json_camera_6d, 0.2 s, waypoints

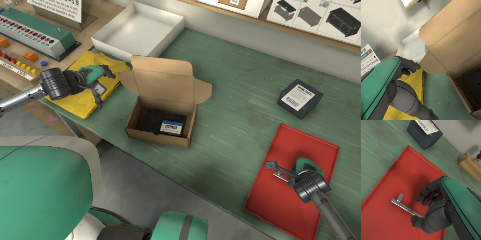R 367 188 792, 5 55 83, 55 -71 44, 30, tips 15 24 124, 21 69 125, 4 69 126, -13 70 122, -28 72 109. L -246 -98 802, 9 41 91, -22 90 -38, 96, tips 15 12 123, 21 -105 124, 4 -107 125, -12 -107 122, -27 -101 104. Base. Camera 838, -6 -56 -83
{"right": {"position": [0.367, 0.188, 0.792], "rotation": [-0.837, -0.433, 0.335, 0.545, -0.714, 0.439], "gripper": 0.030, "thumb": [0.015, 0.024, 0.124], "index": [0.021, 0.069, 0.125], "middle": [0.004, 0.069, 0.126], "ring": [-0.013, 0.070, 0.122], "little": [-0.028, 0.072, 0.109]}, "left": {"position": [-0.246, -0.098, 0.802], "rotation": [0.971, 0.163, -0.175, -0.220, 0.898, -0.382], "gripper": 0.096, "thumb": [0.015, 0.012, 0.123], "index": [0.021, -0.105, 0.124], "middle": [0.004, -0.107, 0.125], "ring": [-0.012, -0.107, 0.122], "little": [-0.027, -0.101, 0.104]}, "base": [0.000, 0.000, 0.000]}

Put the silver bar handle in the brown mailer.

{"right": {"position": [0.369, 0.205, 0.814], "rotation": [-0.844, -0.423, 0.331, 0.535, -0.720, 0.442], "gripper": 0.029, "thumb": [0.015, 0.025, 0.125], "index": [0.021, 0.068, 0.125], "middle": [0.004, 0.069, 0.125], "ring": [-0.013, 0.071, 0.122], "little": [-0.027, 0.072, 0.109]}, "left": {"position": [-0.246, -0.098, 0.803], "rotation": [0.970, 0.163, -0.180, -0.222, 0.896, -0.385], "gripper": 0.096, "thumb": [0.016, 0.012, 0.123], "index": [0.021, -0.105, 0.125], "middle": [0.004, -0.107, 0.125], "ring": [-0.012, -0.107, 0.122], "little": [-0.028, -0.105, 0.102]}, "base": [0.000, 0.000, 0.000]}
